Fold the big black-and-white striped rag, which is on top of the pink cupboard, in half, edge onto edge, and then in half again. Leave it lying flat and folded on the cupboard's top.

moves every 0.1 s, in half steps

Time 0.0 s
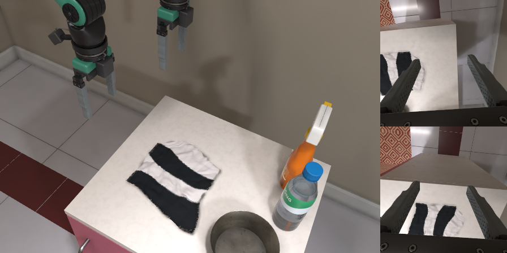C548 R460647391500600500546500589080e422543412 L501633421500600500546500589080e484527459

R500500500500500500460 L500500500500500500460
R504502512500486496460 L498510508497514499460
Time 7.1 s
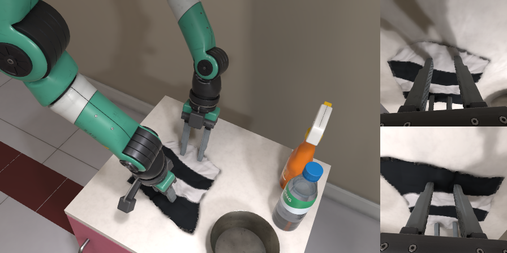C548 R501677351517596524419500559034e456567340 L516676379490596472594500466035e499568422

hold
R497506502501500502500
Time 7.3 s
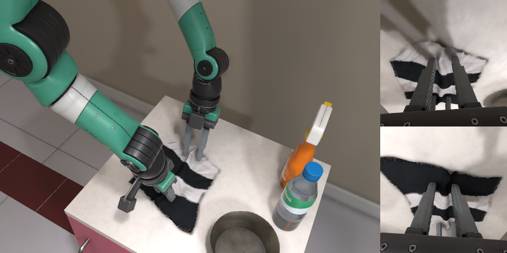C548 R502677351517596523419500559026e456568340 L517677378490596473594500465026e499568422

R497506502501500502490 L497506502500500500490
R497506502501500502490 L497506502500500500490
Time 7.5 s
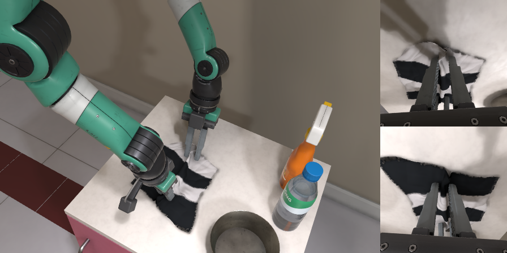C548 R502677351517596524419500559017e456568340 L517677378490596472594500465017e499568422

hold
hold
R494506501500500500492 L496506505500500500492
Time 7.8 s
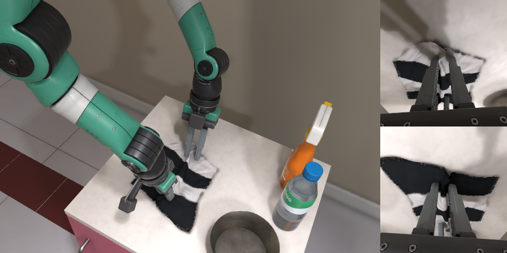C548 R502677351517596524419500559017e457568340 L517677378490596472594500466017e499568422

hold
hold
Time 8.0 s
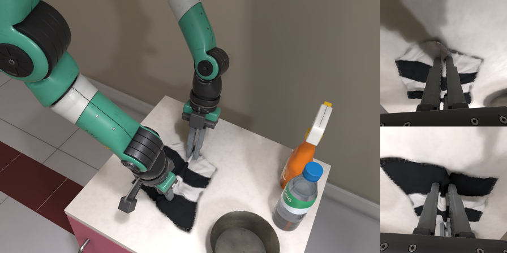C548 R502677351517596524419500559015e456568340 L517677378490596472594499466007e499568422

hold
R493504504501498502495 L496506505503500501495
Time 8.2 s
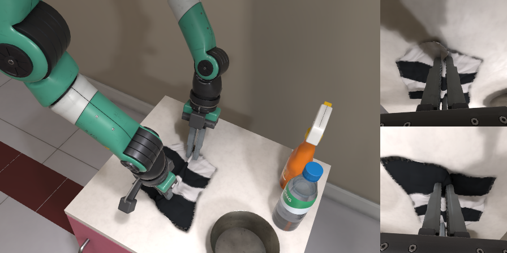C548 R502677351518596524419500559007e456568340 L517676378490595472594499466007e499568422

hold
hold
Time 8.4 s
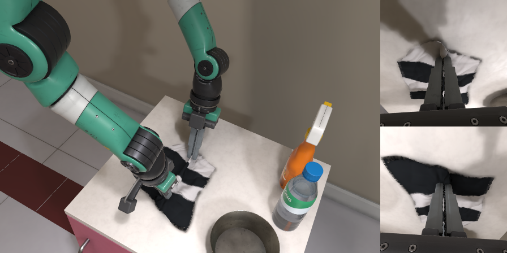C548 R502677351517596524419500559002e456568340 L517677378490596472594500466002e499568422

hold
hold
R495492503495500496500 L497492502499500494500
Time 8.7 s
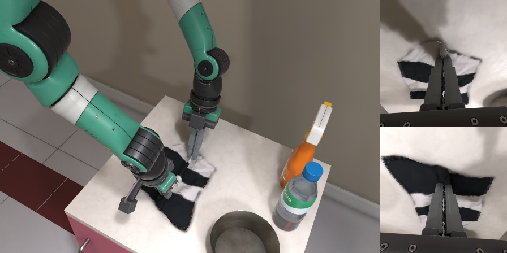C548 R502677351517596524419500559002e456568340 L517677378490596473594500466002e499568422

R498476501488500491500 L499476503497500486500
R509452495481502483500 L509452495495500475500
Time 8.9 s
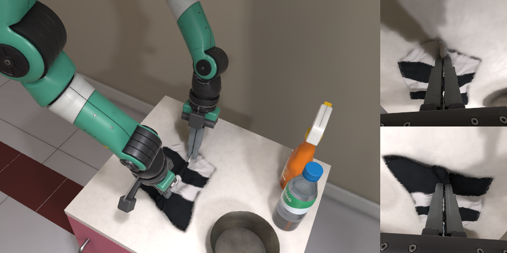C548 R502676351518596523419501558002e453568341 L517676379491596473594499466002e497568424

R523428487476502477500 L523428487493500467500
R540414478474502473500 L540414478493498463500
